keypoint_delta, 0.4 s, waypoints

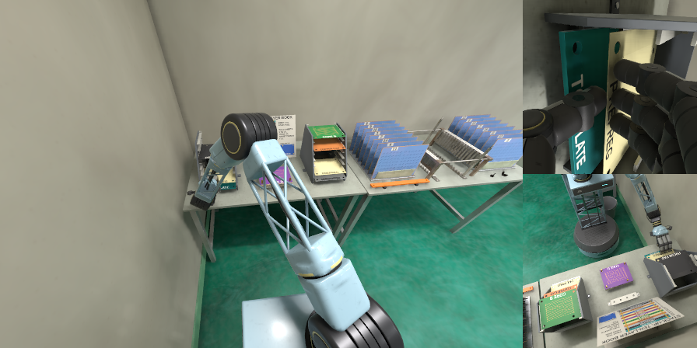R -289 800 773, -10 52 85, -6 -86 51, 3, tips 0 -15 176, 30 12 178, 0 11 179, -30 11 179. Base. Head -6 43. Camera 876, 0 68 73, 100 0 0

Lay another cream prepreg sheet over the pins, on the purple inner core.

R501500492499493504499500499t500530484i500485493m500483492r500483492 B500500500
